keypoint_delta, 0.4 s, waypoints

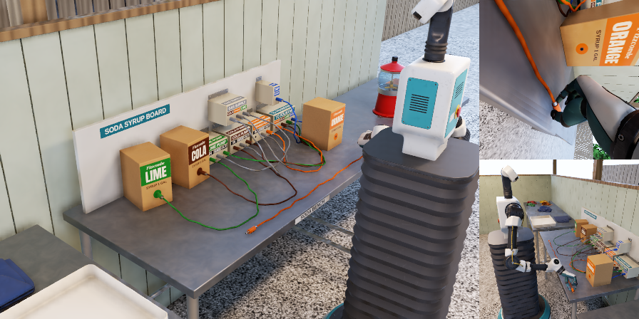R 611 1039 2214, 45 74 50, -72 -3 69, 9, tips 15 30 124, 15 63 125, 6 44 74, -10 40 66, -21 39 60. Base. Camera 1053, 0 44 90, 100 -1 0

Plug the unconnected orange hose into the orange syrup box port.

R500502499496500504503501497t500506500i500496500m500500500l500500500 B500500500
